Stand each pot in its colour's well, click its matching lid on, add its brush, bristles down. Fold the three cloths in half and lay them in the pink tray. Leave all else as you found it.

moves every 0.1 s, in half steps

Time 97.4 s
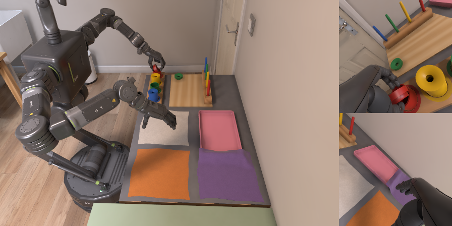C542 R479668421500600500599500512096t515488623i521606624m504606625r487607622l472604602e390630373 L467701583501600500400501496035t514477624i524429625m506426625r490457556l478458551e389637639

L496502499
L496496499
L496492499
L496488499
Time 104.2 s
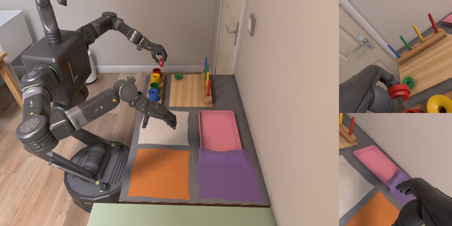C542 R479668422500600500599500512096t515488623i521606624m504606625r487607622l472604602e390630373 L478686577521598502403521491006t515465624i524447625m506442624r490457556l478459551e392641638

L582504451499504490500t502489496m500505498e575602458
L574512446502506486500t502488496
L571518443501508482500i498505498
L570522445501508480500
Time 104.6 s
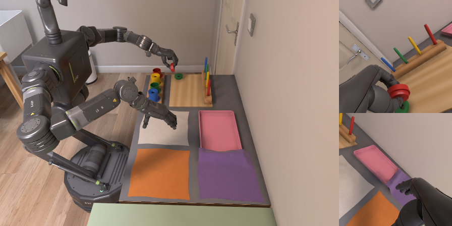C542 R479668421500600500599500512096t515488623i521606624m504606625r487607622l472604602e390630373 L495689566531595500405531496005t515465623i523447625m506442624r490457556l478459551e406661628

L570524445501508478500
L570524445501508478500
L570524445499508478500
L568528449501508480500
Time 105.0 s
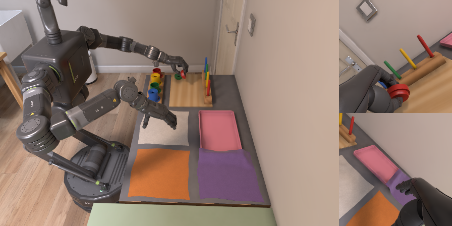C542 R479668421500600500599500512096t515488623i521606624m504606625r487607622l472604602e390630373 L509694555542591499409542501005t515465623i523447625m506442624r490457556l478459551e415673616

L561536456500506484500e527534451
L544548472500504488500
L526556487
L514552498
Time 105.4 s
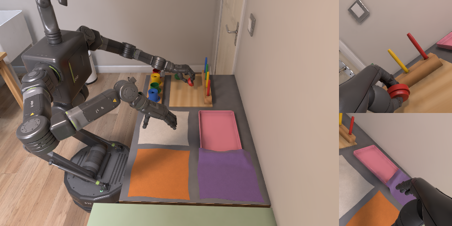C542 R479668421500600500599500512096t515488623i521606624m504606625r487607622l472604602e390630373 L520705548549587498413549504005t515465623i523447625m506442624r490457556l478459551e419680608

L508540501
L504524501
L502514500
hold
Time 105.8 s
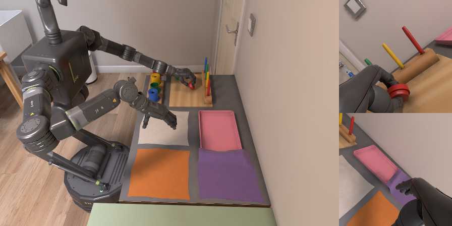C542 R479668421500600500599500512096t515488623i521606624m504606625r487607622l472604602e390630373 L521711548550587498413550504005t515465623i523447625m506442624r490457556l478459551e418683606

hold
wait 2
Lt500492498i500504499m500503499
Lt500497500i500501500m500501500
Lt500501500i500499500m500499500
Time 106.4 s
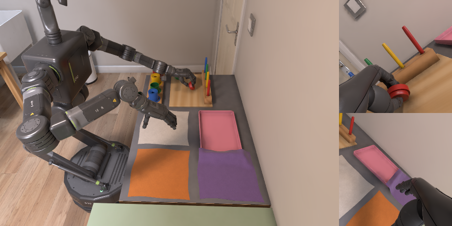C542 R479668421500600500599500512096t515488623i521606624m504606625r487607622l472604602e390630373 L521711548550587498413550504007t515466624i523447625m506442624r490457556l478459551e418683606

Lm500499500
Lt500501499i500498499m500498499
Lt500502500i500497500m500497500
Lt500506500i500492500m500494500r500501501l500501501
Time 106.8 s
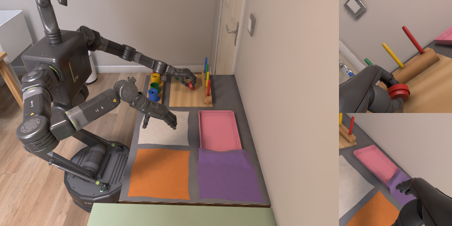C542 R479668421500600500599500512096t515488623i521606624m504606625r487607622l472604602e390630373 L521711548550587498413550504010t515467623i523445624m506440624r490457556l478459551e418683606

Lt500512501i500484501m500489501r500500503l501502503
Lt500513501i500483501m500487501r500501504l501502505
Lr500503504l500501503
Lt500504500i500494500r500502505l500500502
